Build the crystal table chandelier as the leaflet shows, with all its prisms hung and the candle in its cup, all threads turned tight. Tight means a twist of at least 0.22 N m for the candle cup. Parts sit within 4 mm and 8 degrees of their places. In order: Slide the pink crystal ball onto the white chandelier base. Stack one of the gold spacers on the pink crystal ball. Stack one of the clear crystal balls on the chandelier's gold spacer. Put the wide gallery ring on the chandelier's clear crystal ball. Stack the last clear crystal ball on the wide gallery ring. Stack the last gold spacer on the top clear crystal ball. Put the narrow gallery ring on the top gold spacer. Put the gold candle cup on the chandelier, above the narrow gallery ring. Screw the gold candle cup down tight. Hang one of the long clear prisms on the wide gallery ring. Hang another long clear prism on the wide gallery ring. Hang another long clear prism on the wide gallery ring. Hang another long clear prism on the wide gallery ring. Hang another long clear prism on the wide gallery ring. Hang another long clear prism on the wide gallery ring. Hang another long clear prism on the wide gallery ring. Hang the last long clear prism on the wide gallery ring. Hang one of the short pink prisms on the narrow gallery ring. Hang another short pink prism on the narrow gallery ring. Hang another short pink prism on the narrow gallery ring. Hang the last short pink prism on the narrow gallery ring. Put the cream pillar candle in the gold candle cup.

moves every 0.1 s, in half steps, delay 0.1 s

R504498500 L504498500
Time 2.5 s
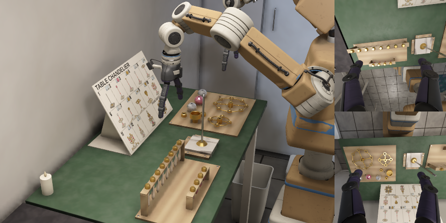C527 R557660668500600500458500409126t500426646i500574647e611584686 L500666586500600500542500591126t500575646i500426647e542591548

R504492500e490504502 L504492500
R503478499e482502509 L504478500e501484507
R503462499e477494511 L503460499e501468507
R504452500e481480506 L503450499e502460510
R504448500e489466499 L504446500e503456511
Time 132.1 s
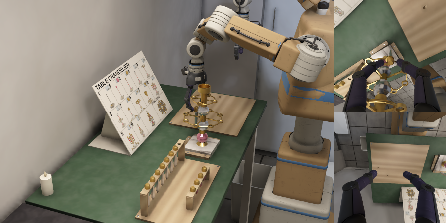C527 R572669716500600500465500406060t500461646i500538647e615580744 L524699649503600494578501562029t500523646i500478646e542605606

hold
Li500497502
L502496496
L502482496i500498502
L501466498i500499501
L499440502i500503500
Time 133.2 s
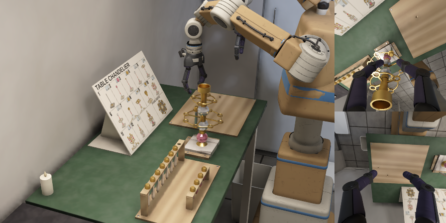C527 R572669716500600500465500406060t500461646i500538647e615580744 L520680651503600495575501566029t500522646i500477647e547595607

L457510465502464501500
L470518449502452501500
L480522438502446501500
L483522433501444503500
L484522431501442503500
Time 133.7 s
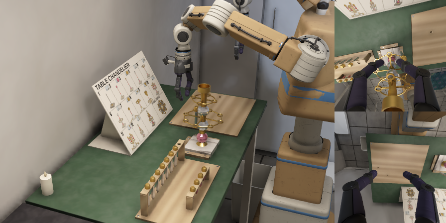C527 R572669716500600500465500406060t500461646i500538647e615580745 L511685639504600497540501592028t500522646i500478647e537599595

L484522434501442503500
L484524434499442502500
L484524431499442502500
L488522431501442503500
L491522430501442503500
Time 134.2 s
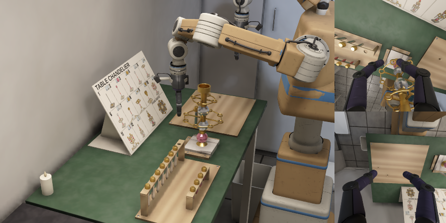C527 R572669716500600500465500406060t500461646i500538647e615580745 L506692621502600500487501599028t500522646i500478647e529604576

L493522429500442500500
L497522431499442502500e492516444
L499524428499440502500e497508440
L501524428499442502500
L501520433499444502500
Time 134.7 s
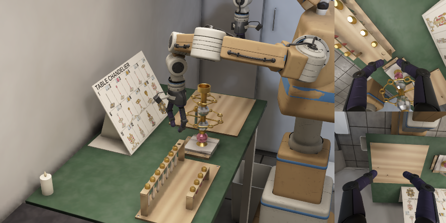C527 R572669716500600500465500406060t500461646i500538647e615580745 L505698604501600500442500581028t500522646i500478647e528607562

L500520439499448502500
L499514454499462502500
L500508469498474499500
L503502486498488499500
hold
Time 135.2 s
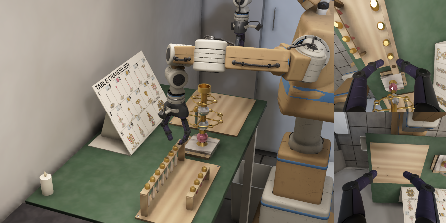C527 R572669716500600500465500406060t500461646i500538647e615580745 L504703592500600500416500555028t500522646i500478647e528611549

hold
L503496499
hold
hold
L504496502
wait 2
